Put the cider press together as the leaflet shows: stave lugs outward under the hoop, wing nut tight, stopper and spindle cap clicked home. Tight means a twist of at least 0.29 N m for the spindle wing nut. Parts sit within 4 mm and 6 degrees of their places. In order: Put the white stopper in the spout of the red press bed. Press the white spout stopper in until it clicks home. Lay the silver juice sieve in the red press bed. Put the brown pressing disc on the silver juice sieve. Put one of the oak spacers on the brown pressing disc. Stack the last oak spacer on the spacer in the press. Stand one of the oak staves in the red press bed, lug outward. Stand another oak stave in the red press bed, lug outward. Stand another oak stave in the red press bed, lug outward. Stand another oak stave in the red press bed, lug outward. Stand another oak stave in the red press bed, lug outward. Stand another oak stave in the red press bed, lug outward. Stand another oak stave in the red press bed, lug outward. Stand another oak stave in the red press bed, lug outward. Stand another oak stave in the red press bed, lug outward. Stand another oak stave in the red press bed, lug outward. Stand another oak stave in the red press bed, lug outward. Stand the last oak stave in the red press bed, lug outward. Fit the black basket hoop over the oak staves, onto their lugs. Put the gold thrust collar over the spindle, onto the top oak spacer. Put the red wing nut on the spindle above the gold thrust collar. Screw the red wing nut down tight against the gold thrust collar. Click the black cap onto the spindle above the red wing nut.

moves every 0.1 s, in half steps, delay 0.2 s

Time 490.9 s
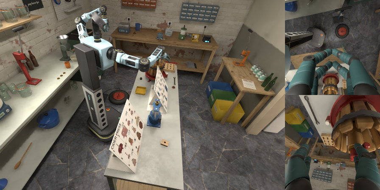C542 R568689614529579554405516527112t519433631i519562633m481566631r481434631e513655519 L402643685500600500532500595000t519505630i519492631m481493630r481507631e334624681

R452500582i500505498
R478498582i500505498
R497498573
R512498557i500503499e519506558
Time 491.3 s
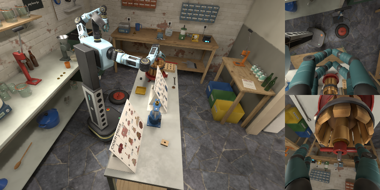C542 R557689627528579554405515526112t519434631i519565631m481566631r481434631e516658526 L402644686500600500532500595000t519505630i519492631m481493630r481507631e334624681

R519498543e514504549 Li500503498
R518498529
R516498520
R509498510i500499500
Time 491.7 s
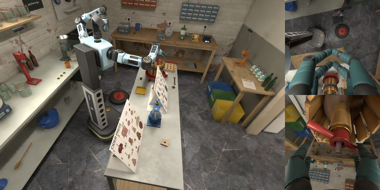C542 R559689635527580554404515526112t519433631i519568630m481566631r481434631e518659534 L401644686500600500532500595000t519505630i519492630m481493630r481507631e334624681

Ri500498500
hold
Ri500497501
hold
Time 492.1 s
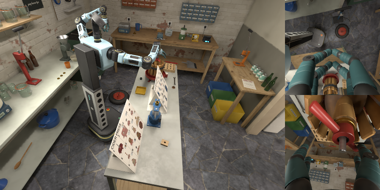C542 R561689638527579554405515526112t519433631i519568630m481566631r481434631e519660537 L401644686500600500532500595000t519505630i519492630m481493630r481507631e334624681

Lm500504499
R504500502i500497502
R507500503
R511498505498500499500i500496502
R511498505
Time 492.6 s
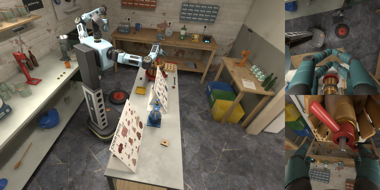C542 R561689638527579554405515526112t519433631i519568631m481566631r481434631e519660538 L401644686500600500532500595000t519505630i519492630m481494630r481507631e334624681

R510498507
R510498507
R511498505
R511500505i500497501
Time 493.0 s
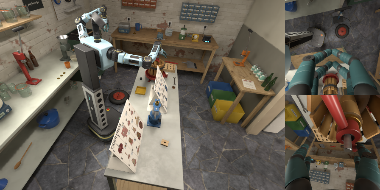C542 R564689639527580554405515526112t519433631i519567631m481566631r481434631e520660540 L401644686500600500532500595000t519505630i519492630m481494631r481507631e334624681

R509500504
R512498503
R512498503i500496501
R513498501
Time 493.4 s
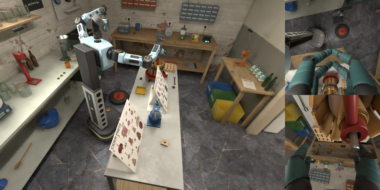C542 R565690640527580554405515525112t519433631i519566631m481566631r481434631e520660541 L401644686500600500532500595000t519505630i519492630m481494631r481507631e334624681

R513500501
R513498501
R514498502i500493502
R515498500i500492503
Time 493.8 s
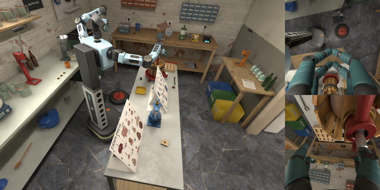C542 R568690640527580554404516525112t519433631i519569630m481566631r481434631e520660543 L401644686500600500532500595000t519505630i519492630m481494631r481507631e334624681

R516500498i500490504
R516498498i500489504
R516498498i500487505
R519498497i500485506
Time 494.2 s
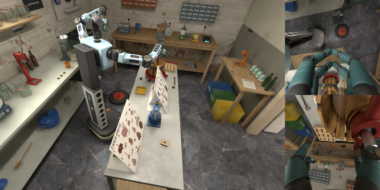C542 R570689641527580554404515525112t519433631i519572628m481566631r481434631e520660544 L401644686500600500532500595000t519505630i519492630m481494631r481507631e334624681

R519498497i500483507
R499500497500500500500i500481507
Ri500478508
R496500498i500477508 Lm500503498
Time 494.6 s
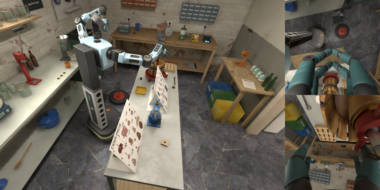C542 R572689641527580554404515525112t519433631i519575627m481566631r481434631e520660545 L401644686500600500532500595000t519505630i519492630m481494631r481507631e334624681

R503500497501502498500i500479507
Ri500479507
Ri500478506 Lm500503499
R503500497t500506500i500487504m500494500r500506500
